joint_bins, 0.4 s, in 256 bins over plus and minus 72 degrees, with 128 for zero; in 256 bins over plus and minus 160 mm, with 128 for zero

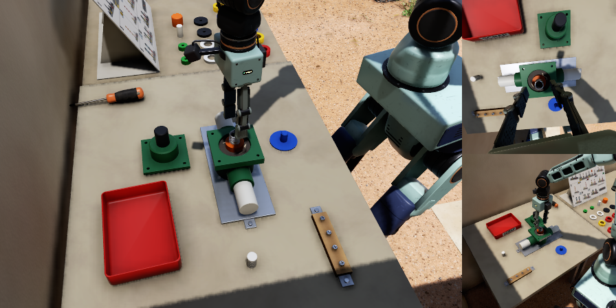R joints 51 32 59 112 -34 54 27, 470 -37 157, 1 0 -100, -5 -100 0, 55. Torso joints 346. Base. Camera 726 516 717, -27 -62 -74, -92 40 1

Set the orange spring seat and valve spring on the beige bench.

126 129 126 129 126 126 129 102 128 128 128 128
